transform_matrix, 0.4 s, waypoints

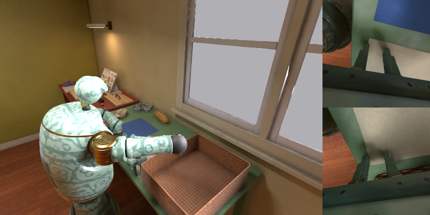R 276 -151 17, 0 -12 -99, 100 0 0, 33. L 281 105 15, 1 -6 -100, 100 -1 1, 30. Base. Camera -99 -850 819, 56 71 -43, 79 -62 0
right matrix: 0.001 1.000 0.002 0.276 0.992 -0.001 -0.124 -0.151 -0.124 0.002 -0.992 0.017; gripper: 0.033
left matrix: 0.008 1.000 0.009 0.281 0.998 -0.007 -0.061 0.105 -0.061 0.009 -0.998 0.015; gripper: 0.030
base: 0.000 0.000 0.000

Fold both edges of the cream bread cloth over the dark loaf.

right matrix: 0.001 1.000 0.002 0.276 0.992 -0.001 -0.124 -0.152 -0.124 0.002 -0.992 0.012; gripper: 0.030
left matrix: 0.008 1.000 0.010 0.280 0.998 -0.007 -0.062 0.105 -0.062 0.010 -0.998 0.012
